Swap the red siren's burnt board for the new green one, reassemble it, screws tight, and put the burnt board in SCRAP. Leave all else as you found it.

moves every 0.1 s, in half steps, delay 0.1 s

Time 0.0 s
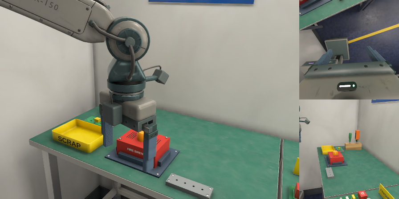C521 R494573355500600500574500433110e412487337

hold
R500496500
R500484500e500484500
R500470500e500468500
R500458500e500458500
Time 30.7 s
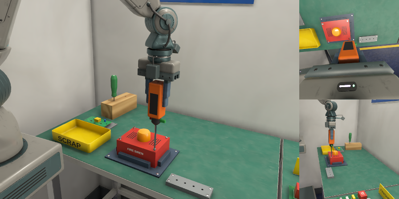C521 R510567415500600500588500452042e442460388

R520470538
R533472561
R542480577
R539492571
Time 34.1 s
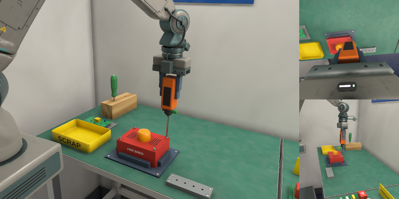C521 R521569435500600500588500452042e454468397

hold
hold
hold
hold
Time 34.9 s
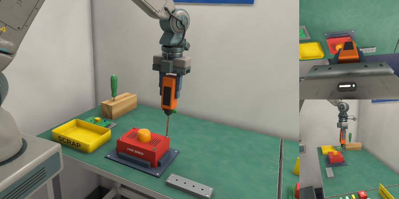C521 R521568435500600500588500452042e454468397

hold
hold
hold
hold
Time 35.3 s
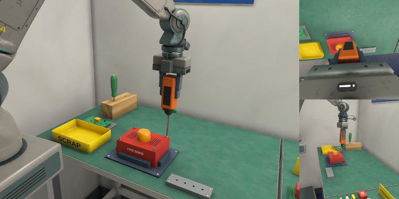C521 R521568435500600500588500452042e454468397

hold
hold
hold
hold
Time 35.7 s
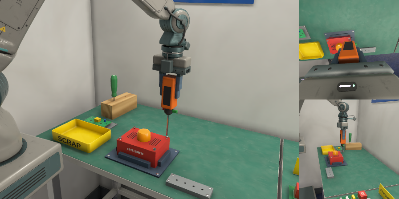C521 R521568435500600500588500452042e454467397

hold
hold
hold
hold
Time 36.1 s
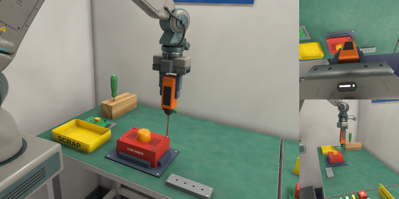C521 R521568435500600500588500452042e454467397

hold
hold
R500514500
R500508500
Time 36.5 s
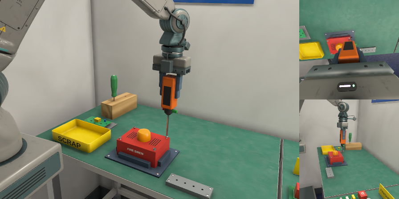C521 R521568435500600500588500452042e454467397

R500502500
R500498500
R498494504
R494488511
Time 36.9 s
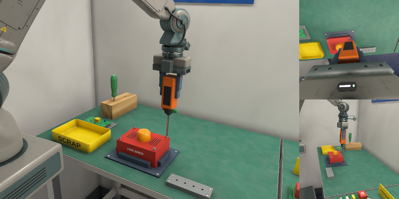C521 R521568435500600500588500452042e454467397

R490478522
R484472537
R478474557
R472480581
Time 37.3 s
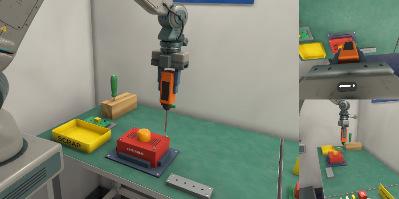C521 R519565440500600500588500452042e452467398

R468486605501502498500
R463490619
R461490622502502501500
R461490622502504501500
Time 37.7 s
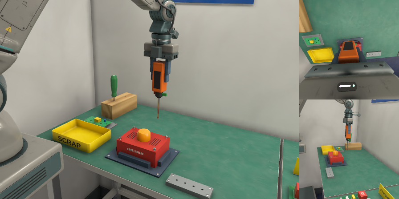C521 R512561460501600500587499451042e451468407

R461490622
R461490622500502500500
R461490622500502500500
R461492622500504500500
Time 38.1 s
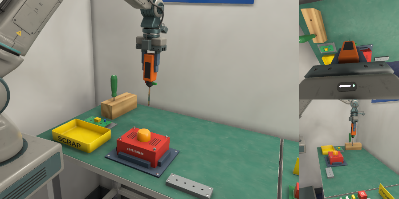C521 R503559487500600500586500449042e451475420

R461490622
R458492620503502499500
R449494616503502499500
R439498608
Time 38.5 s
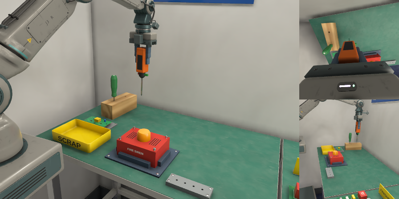C521 R495558513500600500585500447042e451487437

R432502588
R433508566
R448508542
R465512527
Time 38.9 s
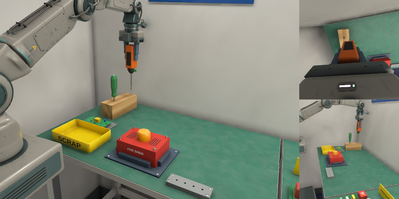C521 R480559532500600500585500447042e445500451

R482516513
R493518505
R499512502
hold
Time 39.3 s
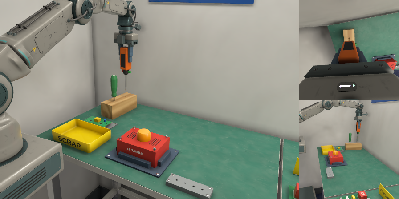C521 R475563536500600500585500447042e443502453

hold
R499496497
hold
hold
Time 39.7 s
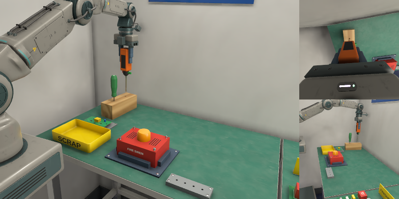C521 R475563536500600500585500447042e443502453

hold
R497512494
R495524488
R496528491
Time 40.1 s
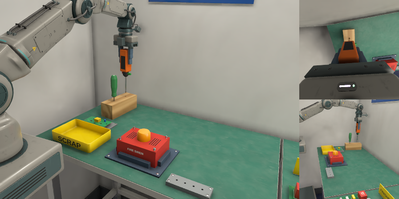C521 R475565535500600500585500447042e443501453

R499524497500502500500
R500516500
hold
hold
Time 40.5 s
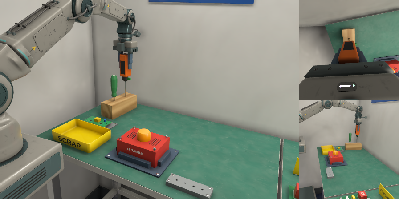C521 R474570535500600500584500446042e443500452

hold
R500516500e510506499
R500536500
R501550498
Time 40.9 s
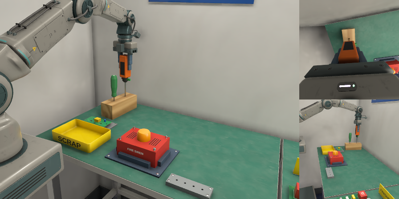C521 R474574535500600500584500446042e444501452

R501552498
R499544497
R500528500
R500510500
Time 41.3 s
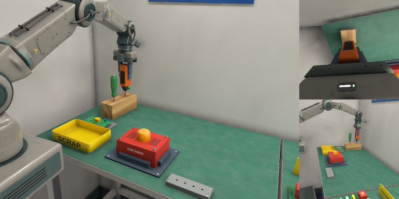C521 R474583534500600501584500446042e445503453

hold
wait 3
R500500500500500500528
hold
hold
